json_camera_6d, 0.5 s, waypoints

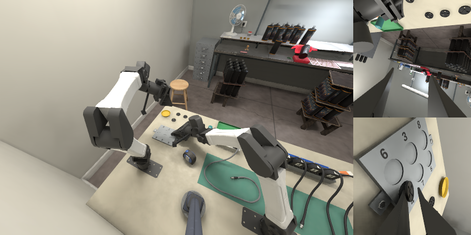R -15 103 746, -61 -2 80, -43 -83 -35, 18. L -43 -82 641, 80 19 56, -36 -59 72, 55. Camera 1445, 0 -68 -74
{"right": {"position": [-0.015, 0.103, 0.746], "rotation": [-0.666, 0.559, -0.493, -0.435, -0.829, -0.353], "gripper": 0.018}, "left": {"position": [-0.043, -0.082, 0.641], "rotation": [-0.472, 0.782, 0.407, -0.362, -0.592, 0.720], "gripper": 0.055}}

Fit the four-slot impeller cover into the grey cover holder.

{"right": {"position": [-0.003, 0.113, 0.737], "rotation": [-0.661, 0.561, -0.498, -0.435, -0.828, -0.355], "gripper": 0.018}, "left": {"position": [-0.043, -0.082, 0.641], "rotation": [-0.472, 0.782, 0.406, -0.361, -0.592, 0.721], "gripper": 0.055}}
